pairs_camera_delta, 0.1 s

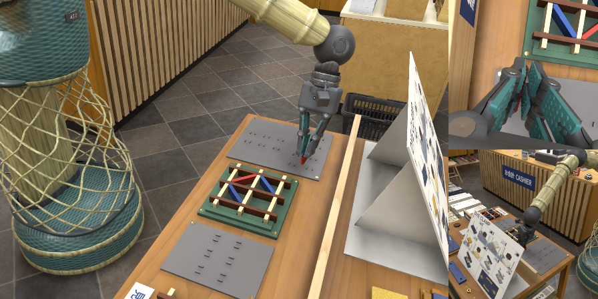R 191 -5 868, -19 94 29, -86 -30 40, 7. Camera 575, 2 -81 -58

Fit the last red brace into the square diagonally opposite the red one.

position x=-30 y=+19 z=-24 rotation rx=+0.9 ry=+7.5 rz=+4.7 grip=-7
